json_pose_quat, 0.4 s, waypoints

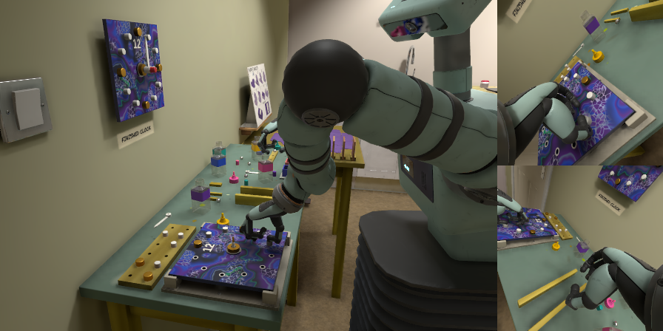R 415 -209 138, -7 25 -97, 96 29 0, 16, tips 13 19 90, 14 60 91, 5 36 62. L 433 76 28, -1 1 -100, -99 14 1, 10, tips 13 -24 85, 14 -58 91, 5 -36 62. Base. Camera 399 702 430, 9 -94 -34, -100 -10 -1
{"right": {"position": [0.415, -0.209, 0.138], "rotation": [0.104, -0.590, -0.797, -0.079], "gripper": 0.016, "thumb": [0.013, 0.019, 0.090], "index": [0.014, 0.060, 0.091], "middle": [0.005, 0.036, 0.062]}, "left": {"position": [0.433, 0.076, 0.028], "rotation": [0.000, 0.654, -0.756, -0.004], "gripper": 0.010, "thumb": [0.013, -0.024, 0.085], "index": [0.014, -0.058, 0.091], "middle": [0.005, -0.036, 0.062]}, "base": [0.000, 0.000, 0.000]}

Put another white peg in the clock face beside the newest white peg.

{"right": {"position": [0.417, -0.209, 0.138], "rotation": [0.104, -0.591, -0.796, -0.077], "middle": [0.005, 0.037, 0.062]}, "left": {"position": [0.447, 0.080, 0.047], "gripper": 0.017, "thumb": [0.015, -0.017, 0.093]}}
